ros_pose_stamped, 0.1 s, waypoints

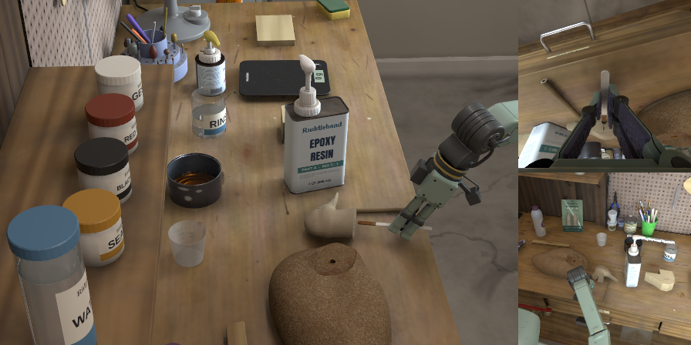R 601 -204 935, 44 -5 -90, 26 96 8, 8. Base. Camera 952 1031 1980, -5 -80 -59, -100 7 0
pose: {position: {x: 0.6006, y: -0.2039, z: 0.9355}, orientation: {x: 0.136, y: 0.964, z: 0.009, w: 0.226}}
gripper: {position: 0.0080}
base: {forward: 0.0000, left: 0.0000, turn_left: 0.000}

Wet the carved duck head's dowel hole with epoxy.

pose: {position: {x: 0.6114, y: -0.2067, z: 0.9345}, orientation: {x: 0.141, y: 0.963, z: 0.009, w: 0.228}}
gripper: {position: 0.0000}
base: {forward: 0.0008, left: 0.0000, turn_left: 0.000}
